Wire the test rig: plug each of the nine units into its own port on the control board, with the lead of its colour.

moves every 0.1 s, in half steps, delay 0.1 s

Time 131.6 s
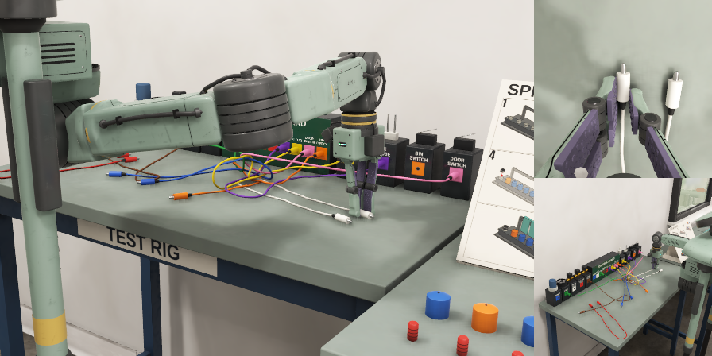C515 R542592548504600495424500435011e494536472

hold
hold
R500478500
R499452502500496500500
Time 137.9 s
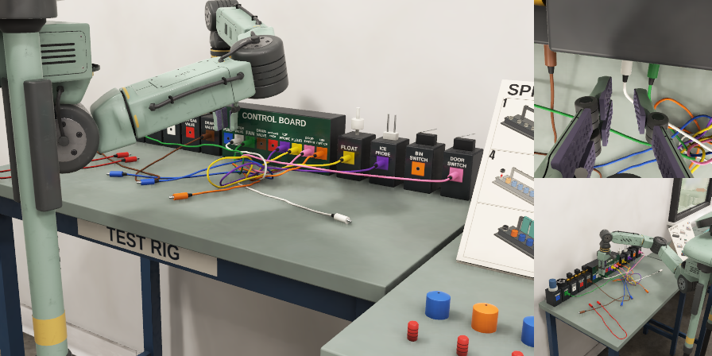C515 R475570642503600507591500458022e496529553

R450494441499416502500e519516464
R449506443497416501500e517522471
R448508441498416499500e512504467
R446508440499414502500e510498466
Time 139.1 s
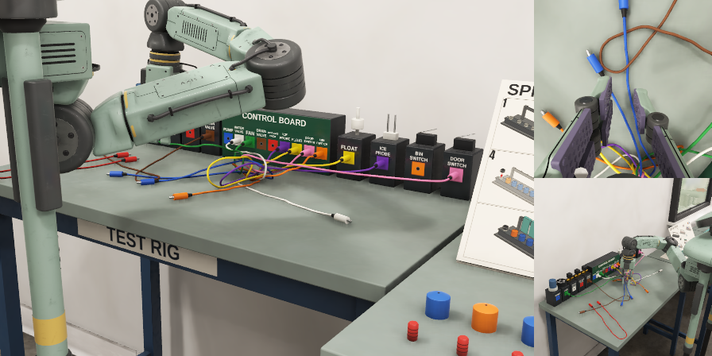C515 R442572603493600501511499599022e503531535

R472534467499444502500e503534509
R483534482500468500500e503528507
R493522493500486500500
hold
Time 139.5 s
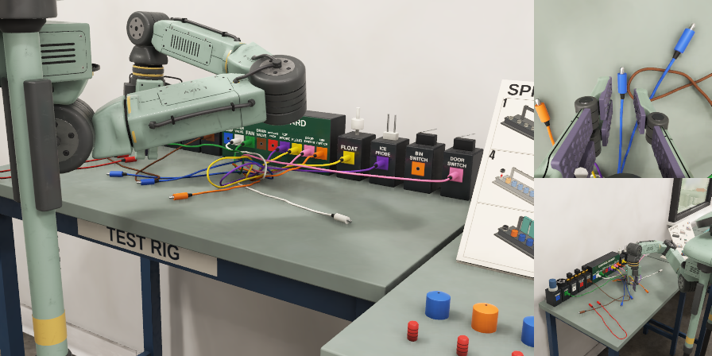C515 R435578595493600498468499595022e504539536

R500500500
hold
R500502500500500500494
R509510501504500501500
R516522501512502500500
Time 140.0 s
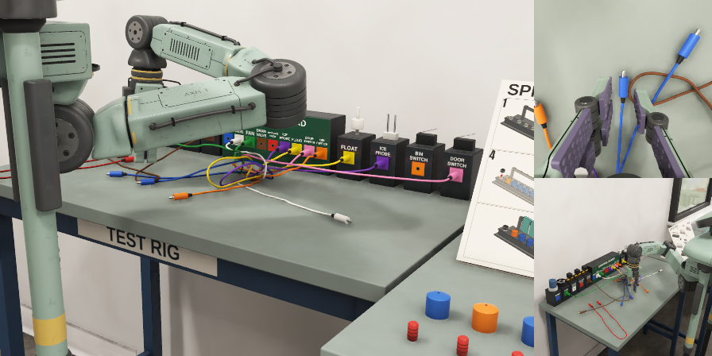C515 R435579595493600498466499594022e504540537

R519538503518502502500
R518552505521502502500
R511548505513502502500
R502534504e503516485
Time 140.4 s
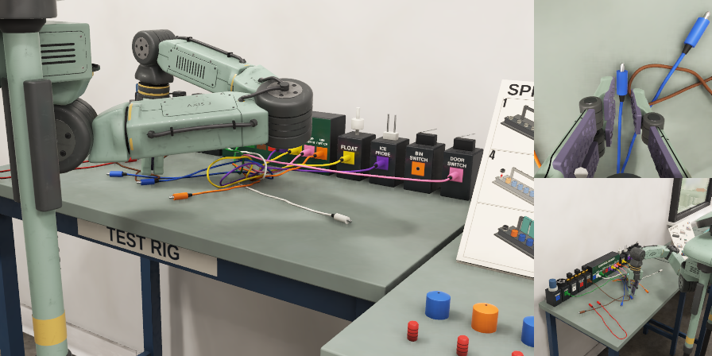C515 R439587596492599510468488594016e506548528

R499516502e501498496
hold
hold
hold
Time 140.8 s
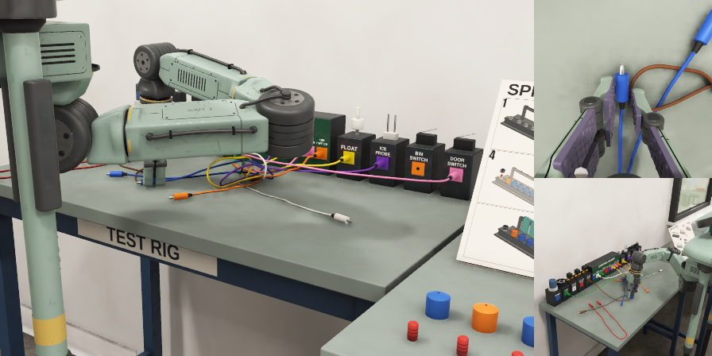C515 R439592596492599512468486594016e507550526

hold
R500502500500500500484
hold
hold
hold
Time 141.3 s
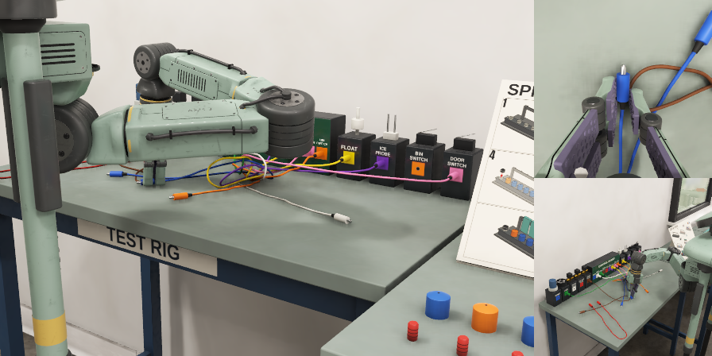C515 R439592596492599512468486594013e507550526

hold
hold
hold
hold
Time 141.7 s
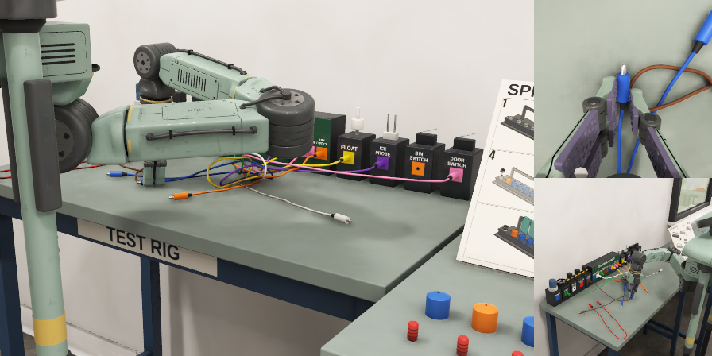C515 R439592596492599512468486594012e507550526

hold
hold
R500478500
R502454501500506500500
R504440505498532499500
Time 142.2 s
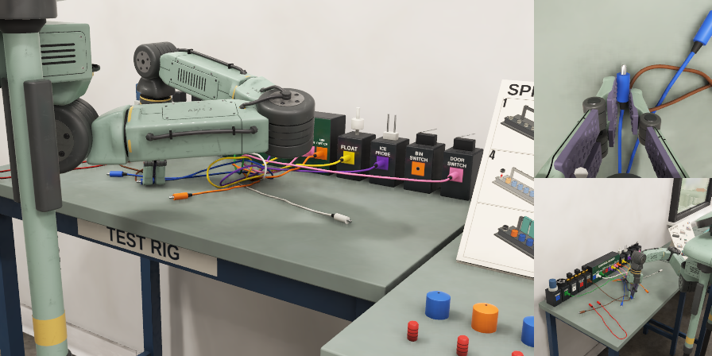C515 R439590596492599512468486594011e507549527

R505434511496560499500
R512430522494576501500e487418513
R518434534496582502500e481418514
R526448541496576502500e482436517
